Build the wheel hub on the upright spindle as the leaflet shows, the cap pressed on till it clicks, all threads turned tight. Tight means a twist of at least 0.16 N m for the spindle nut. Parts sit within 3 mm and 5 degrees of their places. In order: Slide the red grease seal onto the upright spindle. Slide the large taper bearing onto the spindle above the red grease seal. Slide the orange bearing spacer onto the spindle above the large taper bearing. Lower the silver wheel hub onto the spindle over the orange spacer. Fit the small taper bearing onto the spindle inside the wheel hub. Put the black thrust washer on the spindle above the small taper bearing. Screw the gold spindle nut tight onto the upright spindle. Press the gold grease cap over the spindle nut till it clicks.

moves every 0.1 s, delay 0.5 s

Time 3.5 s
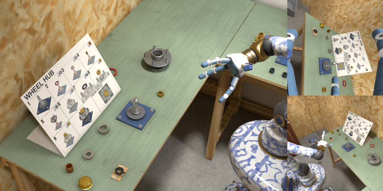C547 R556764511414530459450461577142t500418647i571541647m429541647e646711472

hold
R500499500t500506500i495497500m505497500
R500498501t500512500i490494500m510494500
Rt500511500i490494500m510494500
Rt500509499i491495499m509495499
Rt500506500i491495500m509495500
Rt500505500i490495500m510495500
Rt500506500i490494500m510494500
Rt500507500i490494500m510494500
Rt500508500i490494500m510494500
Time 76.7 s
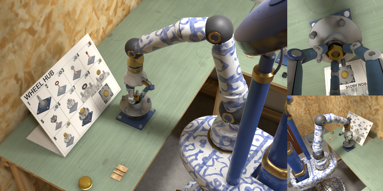C547 R491813539500600500405500468035t500475647i522512647m477512647e557710515

R500500500501454500500t500505500i495498500m507496500
R500500500500467500500t500505500i495497500m505498500
R500500500500482500500t500505500i495497500m501500500
R501500500500496500500t500505500i500500499m499501499
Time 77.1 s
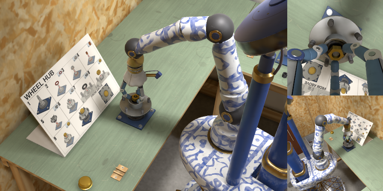C547 R491813539501600500463500407035t500475647i522512647m477512647e558710516

R500500500500512500500t500502499i496497498m505497498
R500500500500525500500t500505497i492495496m511494496
R500500500500540500500t500506496i489494495m513492495
R500500500499552500500t500507497i488495495m511493495
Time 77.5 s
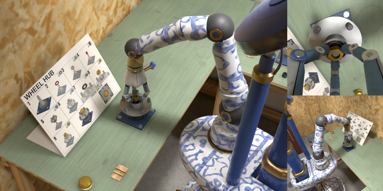C547 R491813539501600500522500403027t500480647i518511647m481511647e558711518

R500500500499557500500t500508496i487494494m511493494
R500499500500558500500t500509496i486494493m512492494
R500499500500559500500t500510496i485493493m513492494
R500499501500558500500
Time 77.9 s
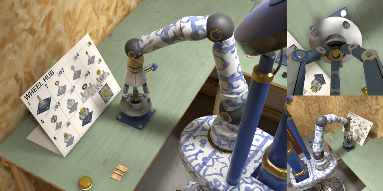C547 R491813539501600500499500400024t500481646i518510647m482511647e558711518

R500499501500558500500
R499500501500558500500
R500500501500558500500
R500499501499558500500
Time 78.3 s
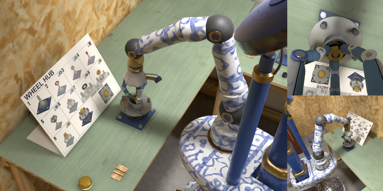C547 R491813539501600500432501427023t500482646i518509646m483510646e558710516

R500500501499558500500
R500500501500558500500
R500499501500559500500i484495493
R500500501500559500500
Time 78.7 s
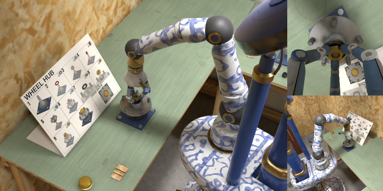C547 R491813539501600500401501515023t500481646i518509646m483509646e557710514

R500500501500558500500
R500499502500558500500
R500500502500558500500
R500500501500558500500
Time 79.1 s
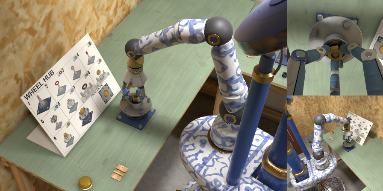C547 R491813539501600500447501585023t500481646i518509646m483509646e556710513

R501499501500558500500i487495494
R501500501500558500500
R501500501500558500500t500511495i487494494m515495493
R501500501500557500500
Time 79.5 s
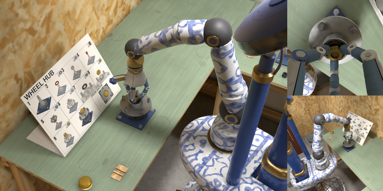C547 R491813539501600500531500595023t500481646i516509646m482508647e556710511

R501500501500546500500
R501499501500533500500
R501499501500518499500
hold
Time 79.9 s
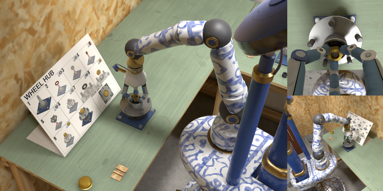C547 R491813539501600500592500539023t500481646i516510646m482508647e555710510

R501500500500501500500
Ri488493494
hold
R501499501t500508496i491495495m512496495
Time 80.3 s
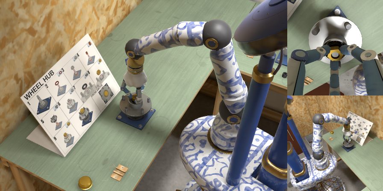C547 R491813539500600500598500482023t500481646i516510646m482509647e555710508

R501499501500498500500t500503499i497498499m504499499
R501498501500496500500t500499500i500501500m499500500
R501498500500487500500t500499500i501501500m499501500
R500499500500476500500t500499500i502501500m499501500
R500500500500462500500t500498500i503501500m499501500
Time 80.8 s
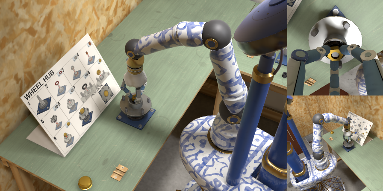C547 R491813539501600500597499476023t500481646i516509646m482509647e555710508

R500500500501450500500t500496500i504502500m497502500
R500500500501445500500
R500500500500445500500
R500500500500445500500
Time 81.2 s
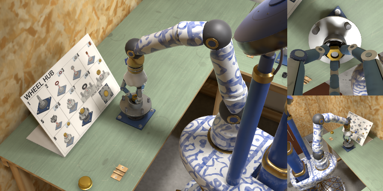C547 R491813539501600500599499490026t500479647i517511647m480509647e555710509

R500500500500444500500m500501500
R500499500500445500500i501500500
R500500501500445500500
R500500501500445500500m501501500
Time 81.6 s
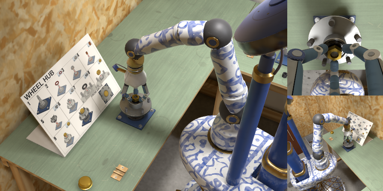C547 R491813539501600500581499559034t500475647i521512647m477511647e555710510

R500500500500445500500
R500499500500444500500
R500499500500444500500
R500500500500445500500
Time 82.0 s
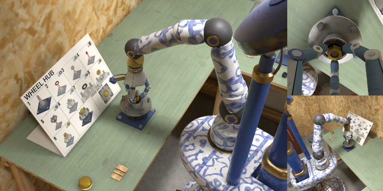C547 R491813539501600500512500599035t500475647i522512647m477512647e556710511

R500500500500445500500
R500500500500445500500
R500500500500445500500
R500500500500445500500
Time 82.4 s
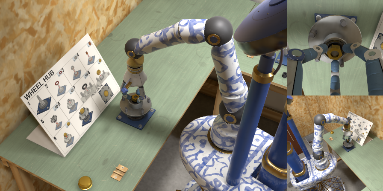C547 R491813539501600500443501582035t500475647i522512647m478513647e556710513

R500500500500445500500
R500500500500445501500
R500499500500444501500
R501499500501444500500
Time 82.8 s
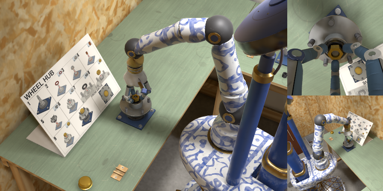C547 R491813539501600500400501504035t500475647i522512647m478513647e557710514

R501500500501445500500
R500500500500445500500
R500500500500447500500t500503500i497499500m503498500
R500500500500456500500t500505500i495498500m505497500
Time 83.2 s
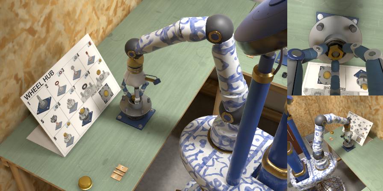C547 R491813539501600500422500437035t500475647i522512647m478513647e557710516

R500500500500468500500t500505500i495498500m505497500
R500500500500483500500t500505500i495497500m505497500
R500500501500497500500t500505500i495497500m501499499
R500500500500511500500t500503498i497497498m505497497
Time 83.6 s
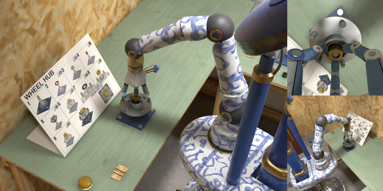C547 R491813539501600500504500400035t500475647i522512647m478513647e558710517

R500500500500524500500t500506496i492495495m511494494
R500500500500539500500t500507496i490494494m512493494
R500499500500550500500i490495495m511493495
R500499501500554500500t500508497i488495495m511492495
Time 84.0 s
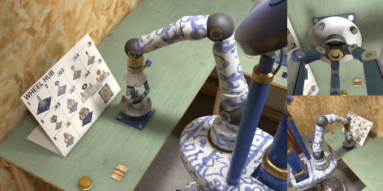C547 R491813539501600500542499409025t500481647i517511647m482510648e558711519

R500499501500555500500i487494494m512491494
R500499500500556500500t500510496i485494493m513491493
R500499500500556500500
R500499501500556500500m513491493
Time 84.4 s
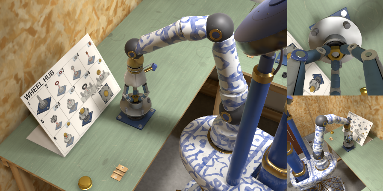C547 R491813539501600500509500400023t500482646i517509646m483510646e558711518

R500499501500555500500
R500499501500555500500
R499499501500556500500
R499499501500556500500
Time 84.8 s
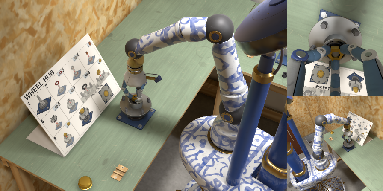C547 R491813539501600500426501433022t500482646i517509646m484510647e558710516

R500499501500556500500
R500499501500555501500
R500499501500555501500
R500499501500556500500i484495492
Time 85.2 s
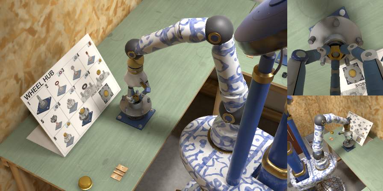C547 R491813539501600500400501498022t500482646i517509647m484510646e557710514

R500499502500556500500
R500499502500556500500
R500499501500556500500
R500499501500556500500
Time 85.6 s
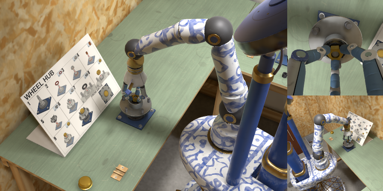C547 R491813539501600500438500579022t500481646i517509646m484509646e556710513

R501499501500555500500t500511495
R501499501500555500500i486495494
R500499501500556500500
R501499501500556500500
